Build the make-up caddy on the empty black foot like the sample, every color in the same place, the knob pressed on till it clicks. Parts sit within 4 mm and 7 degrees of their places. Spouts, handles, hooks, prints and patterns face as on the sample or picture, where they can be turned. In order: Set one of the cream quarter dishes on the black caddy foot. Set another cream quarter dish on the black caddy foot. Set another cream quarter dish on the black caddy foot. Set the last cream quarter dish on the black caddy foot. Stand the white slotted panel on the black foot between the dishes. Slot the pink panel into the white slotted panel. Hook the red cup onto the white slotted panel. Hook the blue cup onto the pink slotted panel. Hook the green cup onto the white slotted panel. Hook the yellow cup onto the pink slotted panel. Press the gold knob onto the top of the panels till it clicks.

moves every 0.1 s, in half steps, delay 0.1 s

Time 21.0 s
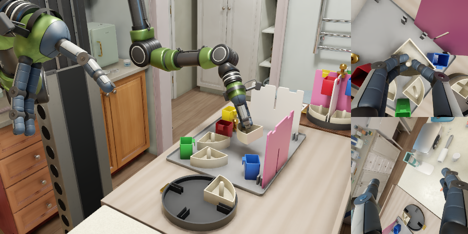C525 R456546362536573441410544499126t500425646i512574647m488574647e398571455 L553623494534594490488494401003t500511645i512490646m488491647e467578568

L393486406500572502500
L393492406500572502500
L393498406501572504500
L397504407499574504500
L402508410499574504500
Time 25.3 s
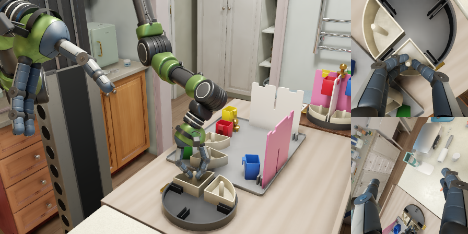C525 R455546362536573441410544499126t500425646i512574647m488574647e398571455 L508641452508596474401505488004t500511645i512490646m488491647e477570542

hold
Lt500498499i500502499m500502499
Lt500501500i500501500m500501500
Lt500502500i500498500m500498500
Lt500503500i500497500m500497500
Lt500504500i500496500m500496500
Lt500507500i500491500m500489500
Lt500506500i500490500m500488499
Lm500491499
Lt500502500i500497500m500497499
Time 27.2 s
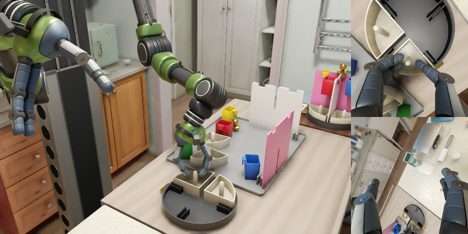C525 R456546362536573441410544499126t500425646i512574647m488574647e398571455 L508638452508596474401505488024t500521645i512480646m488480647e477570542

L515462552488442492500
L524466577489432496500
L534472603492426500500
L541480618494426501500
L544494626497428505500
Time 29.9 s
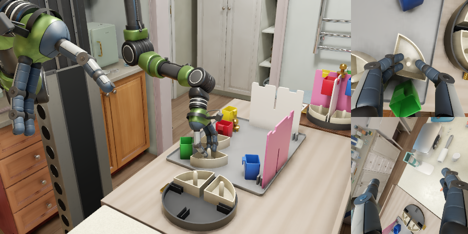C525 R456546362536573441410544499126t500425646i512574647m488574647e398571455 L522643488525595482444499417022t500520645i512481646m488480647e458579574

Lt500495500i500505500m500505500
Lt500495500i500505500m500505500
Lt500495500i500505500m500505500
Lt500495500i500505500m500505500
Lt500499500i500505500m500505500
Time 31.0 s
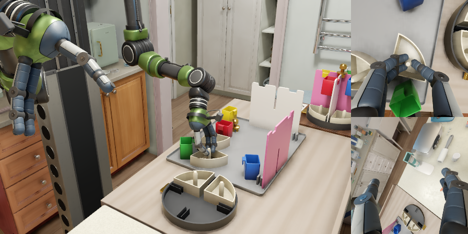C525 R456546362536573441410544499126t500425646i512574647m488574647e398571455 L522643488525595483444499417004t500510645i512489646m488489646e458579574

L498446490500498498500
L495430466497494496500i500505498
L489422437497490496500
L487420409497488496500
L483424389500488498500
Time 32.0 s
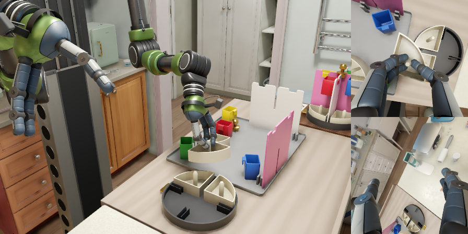C525 R456546362536573441410544499126t500425646i512574647m488574647e398571455 L519620459530594485454501411004t500510645i512489646m488489646e467577558

L476494366
L479518368498496500500
L483542377498498502500
L487560388501500504500
L492566414503502504500
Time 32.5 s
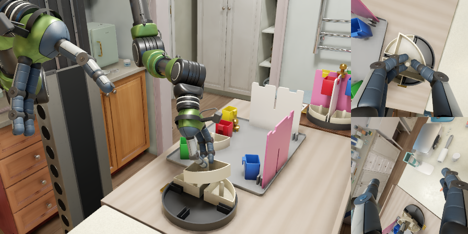C525 R455546362536573441410544499126t500425646i512574647m488574647e398571455 L514620432531594486458500409004t500510645i512489646m488489646e473569537

L496564440503502504500
L497550468502500502500
L500530488
L500512498500500500500
hold
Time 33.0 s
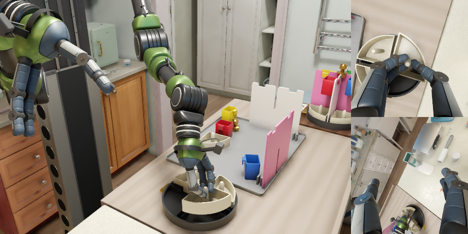C525 R456546362536573441410544499126t500425646i512574647m488574647e398571455 L513632419529595488457502410003t500510645i512489646m488489646e476560522

hold
hold
L500504498503496504500
L500508492507492507500
L499512494507492507500
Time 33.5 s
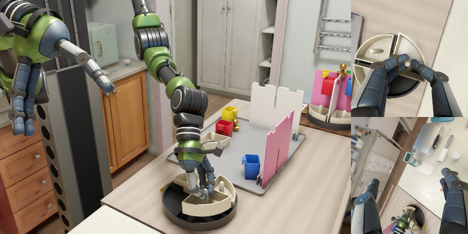C525 R455546362536573441410544499126t500425646i512574647m488574647e398571455 L513633419528595489458502409003t500510645i512489646m488489646e476559521

L500514498
L498516502
L499514504
L498512509
L499508513
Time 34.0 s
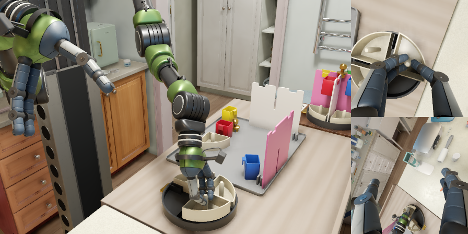C525 R455546362536573441410544499126t500425646i512574647m488574647e398571455 L513636418526596493461504408003t500510645i512489646m488489646e478555517

L499510513
L498512509
L499514504
L498516502
L500512502
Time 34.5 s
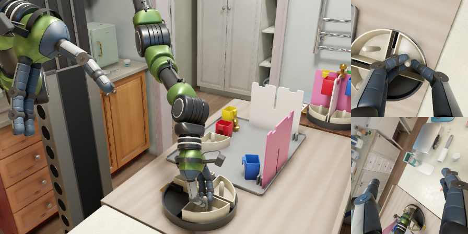C525 R455546362536573441410544499126t500425646i512574647m488574647e398571455 L513639419526596493461504408003t500510645i512489646m488489646e478556517

L499510504
hold
L499502504
hold
hold
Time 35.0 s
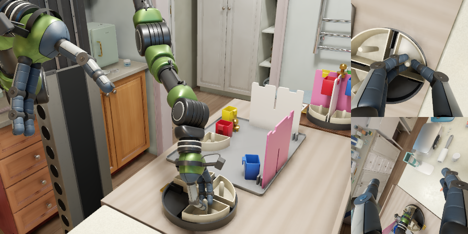C525 R455546362536573441410544499126t500425646i512574647m488574647e398571455 L513641419526596493461504408003t500510645i512489646m488489646e478554516

hold
Lt500496499i500504499
Lt500499500i500501500m500501500
Lt500501500i500499500m500499500
Lt500502500i500498500m500498500
Lt500503500i500497500m500497500
Lt500505500i500495500m500495500
Lt500508500i500491500m500491500
Lt500507500i500493500m500494500
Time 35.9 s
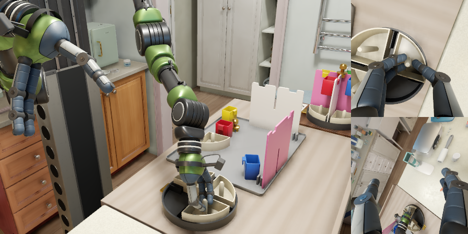C525 R455546362536573441410544499126t500425646i512574647m488574647e398571455 L513641419526596493461504408012t500515645i512485646m488485647e478554515

Li500496500
hold
Lt500501500
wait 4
L499496504
hold
hold
hold
L499476504
L500452508498498500500
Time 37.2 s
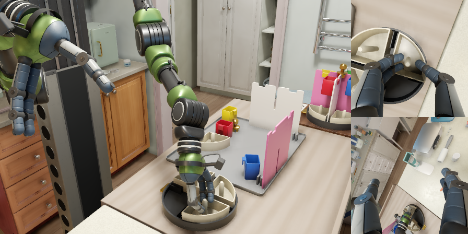C525 R455546362536573441410544499126t500425646i512574647m488574647e398571455 L513641419526596493461504408023t500521645i512480646m488480647e478554516

L503434532495490497500
L505426564493482493500
L510430600492474491500
L513436624494470491500
L519452641498468492500
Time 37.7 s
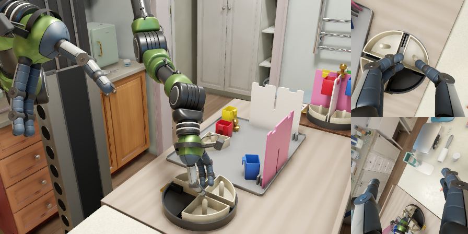C525 R455546362536573441410544499126t500425646i512574647m488574647e398571455 L514630426529595492467502405023t500521645i512480646m488480647e474565529

L523468649503466493500
L525484652505466497500
L525496652508464498500
L527508652510462500500
L527516650511460502500
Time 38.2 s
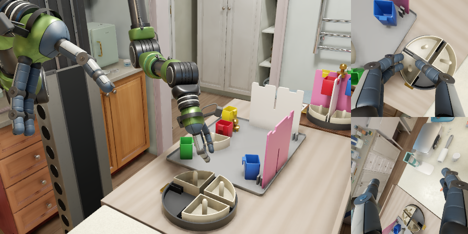C525 R455546362536573441410544499126t500425646i512574647m488574647e398571455 L518624455533594499489503401023t500521645i512480646m488480647e467575552

L527520652511458502500
L527522650506458501500
L525522652502456500500
L527520650496456499500
L526518648492456500500
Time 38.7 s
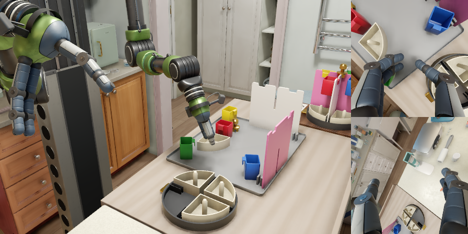C525 R456546362536573441410544499126t500425646i512574647m488574647e398571455 L523627484530594513517508402023t500521645i512480646m488480647e460579570

L525516642488460500500
L522516624488468500500
L519514600490476500500
L511510565494484499500
L507506535
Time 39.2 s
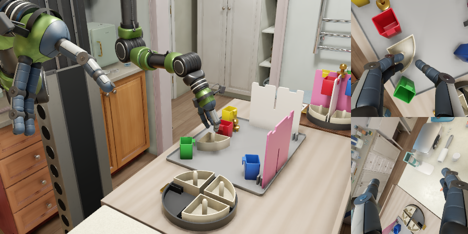C525 R455546362536573441410544499126t500425646i512574647m488574647e398571455 L528631511526596513542501409023t500521645i512480646m488480647e449578585

hold
hold
hold
hold
hold
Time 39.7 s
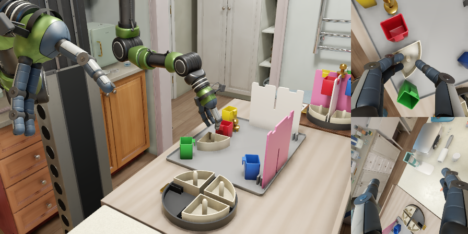C525 R456546362536573441410544499126t500425646i512574647m488574647e398571455 L529632515526596513545500411023t500521645i512480646m488480647e447578586

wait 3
L500526500
L500550500
L498564500
L498562500
L498542502
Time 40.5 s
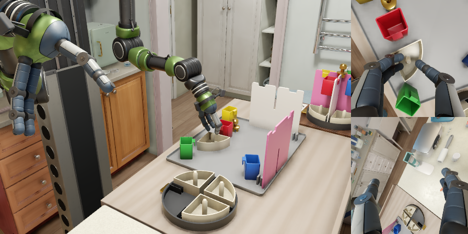C525 R456546362536573441410544499126t500425646i512574647m488574647e398571455 L529638515526596513545500411023t500521645i512480646m488480647e447578586

L498522502
L498508502
hold
hold
hold
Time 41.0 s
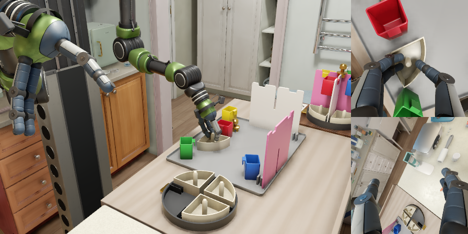C525 R456546362536573441410544499126t500425646i512574647m488574647e398571455 L529643515526596513545500411023t500521645i512480646m488480647e448578585

Lt500496500i500504500m500505500
hold
Lt500496500i500504500m500505500
Lt500496500i500504500m500505500
Lt500496500i500504500m500505500
Lt500496500i500504500m500505500
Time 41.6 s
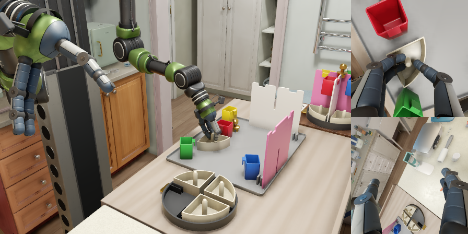C525 R456546362536573441410544499126t500425646i512574647m488574647e398571455 L529643515526596513545500411015t500517645i512484646m488485647e448578585

Lt500496500i500504500m500505500
Lt500496500i500504500m500505500
Lt500501500i500504500m500500499
Li500504500m500500499
Li500505500
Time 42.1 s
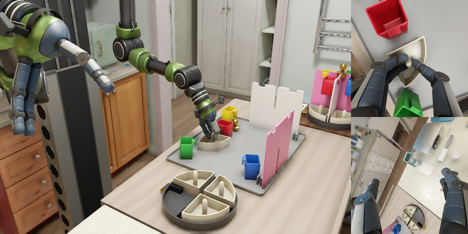C525 R456546362536573441410544499126t500425646i512574647m488574647e398571455 L529643515526596513545500411006t500513646i512489647m488489647e448578585

Lt500498500i500501500m500501500
Lt500494498i500501499m500504499
hold
L500488502i500502499m500503499
L500466502i500503499m500504499
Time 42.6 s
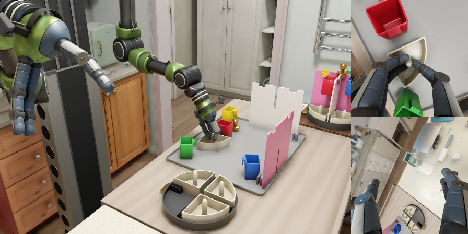C525 R456546362536573441410544499126t500425646i512574647m488574647e398571455 L529643515526596513545500411005t500513645i512491647m488490647e448578585

L499440496502510498500i500504499
L497418486503528495500
L495408464507546493500
L489408437511562494500m500504498
L481414410514568497500
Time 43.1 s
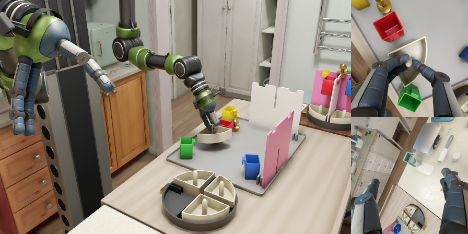C525 R456546362536573441410544499126t500425646i512574647m488574647e398571455 L529632513529595512535501406005t500512645i512491647m488490647e447578586

L469426388515570501500
L460438376511566502500i500504498
L449452370507562503500t500495498m500505498
L440464369502558502500t500494498i500505498
L434476369500556502500
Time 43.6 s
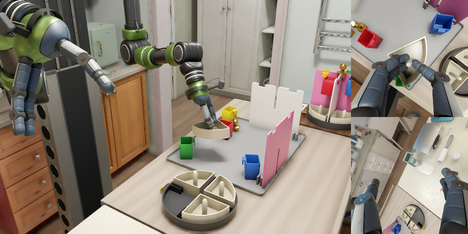C525 R456546362536573441410544499126t500425646i512574647m488574647e398571455 L524618491534594505490509401004t500512645i512491646m488490646e457579576

L430486369496554501500
L428496370494552501500
L429506372493552504500
L429516372493554504500
L431528373493558506500
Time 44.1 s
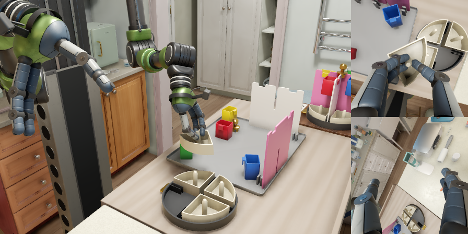C525 R455546362536573441410544499126t500425646i512574647m488574647e398571455 L510616464533594491454508412004t500512645i512491646m488490646e464578562

L433538375495562505500
L442548387495566507500
L455556403500568508500
L469560431502562510500
L483558459502548508500
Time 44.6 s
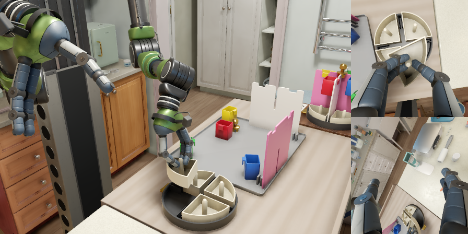C525 R455546362536573441410544499126t500425646i512574647m488574647e398571455 L497624439523595477421504439004t500512645i512491646m488490646e469573544

L492544483501532506500
L497526496501516504500
Lt500496499i500504498
Lt500497499i500503498m500504498
Li500503499
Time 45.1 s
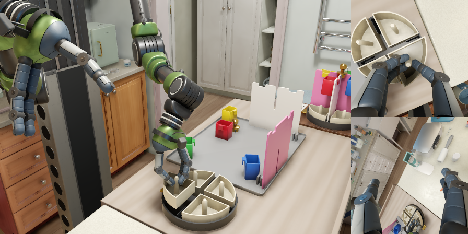C525 R456546362536573441410544499126t500425646i512574647m488574647e398571455 L495632433514596474409502458004t500512645i512491646m488490646e472569536

Lt500496499
L500500502m500504499
L498504500502502502500
L494508501505504503500
L494514501507504503500
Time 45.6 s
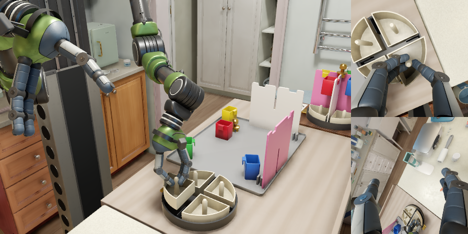C525 R455546362536573441410544499126t500425646i512574647m488574647e398571455 L495633433513596474409501458004t500513646i512491646m488490647e473568535

L496518503
L498518502
L500514502
L505512503
L507510505
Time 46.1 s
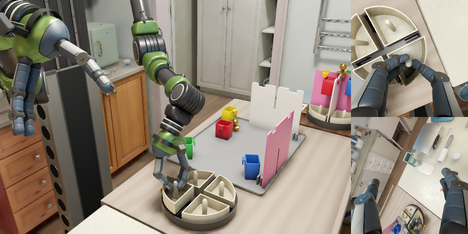C525 R455546362536573441410544499126t500425646i512574647m488574647e398571455 L494636433512597477408502460004t500513646i512491646m488490647e473567533

L509510504
L505512505
L503514504
L498516502
L498514502
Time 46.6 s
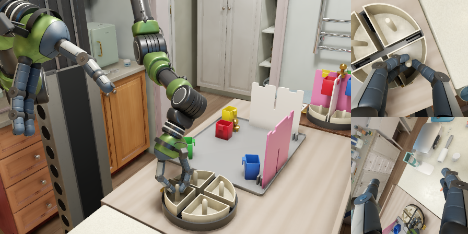C525 R455546362536573441410544499126t500425646i512574647m488574647e398571455 L495639433512597477408502460004t500513646i512491646m488490647e474567532

L498510502
hold
L499502504
hold
hold
Lt500498499i500502499m500502499
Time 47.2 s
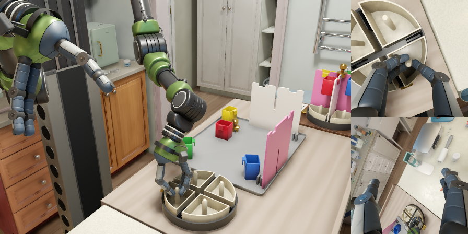C525 R455546362536573441410544499126t500425646i512574647m488574647e398571455 L495641433512597477408502460005t500513646i512491646m488490647e474566531

Lt500501500i500501500m500500501
Lt500502500i500498500m500498500
Lt500503500i500497500m500497500
L500500502t500504500i500495500m500496500
Lt500507500i500490500m500491500
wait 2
Lt500501500
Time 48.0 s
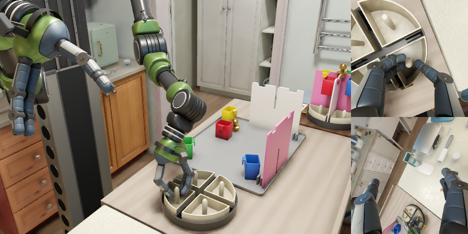C525 R455546362536573441410544499126t500425646i512574647m488574647e398571455 L495641433512597477408502460020t500520646i512483646m488483647e474566531

hold
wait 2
L499478504t500502500i500498500m500498500
L501458504500504498500
L506444509501514487500
L516444519503528475500
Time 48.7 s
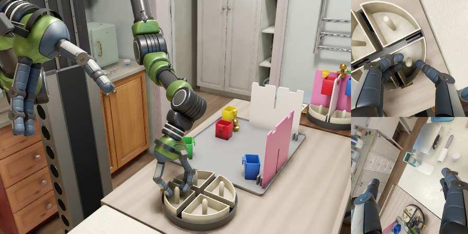C525 R455546362536573441410544499126t500425646i512574647m488574647e398571455 L495639433512597477408502460026t500522646i512479647m488479647e474567532

L534448536503542467500
L556452554504552462500
L576456570503558463500
L589462584503562463500
L597468592503564465500
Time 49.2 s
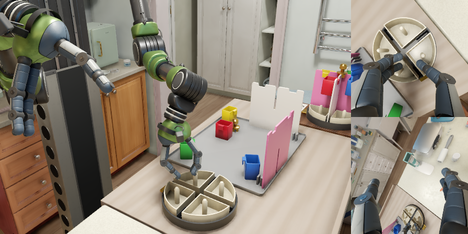C525 R455546362536573441410544499126t500425646i512574647m488574647e398571455 L503628440525593473403522487027t500523646i512478647m488478647e473569537

L600472600503564467500
L601474604504564469500
L601474604504562469500
L600474606506562468500
L598474606505560466500
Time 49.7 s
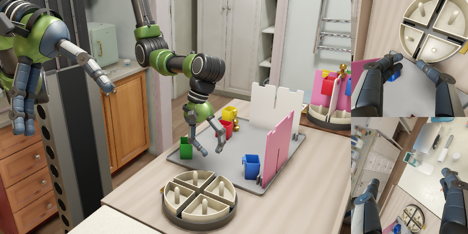C525 R456546362536573441410544499126t500425646i512574647m488574647e398571455 L523622458531587461415544529027t500523646i512478647m488478647e475573548

L598472608507560466500
L596472609509560465500
L594466609513558465500
L590462610517558466500
L588456608522556467500
